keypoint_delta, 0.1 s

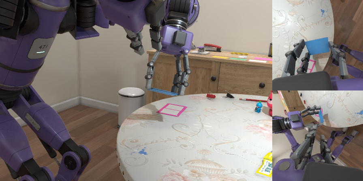R 16 58 601, 18 63 76, -56 70 -45, 18. L 85 192 733, -18 92 -34, -96 -24 -16, 75. Camera 1061, 1 27 96, 100 -3 0

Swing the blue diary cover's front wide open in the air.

R510500519501500499501500499 L512484514491483489475489466
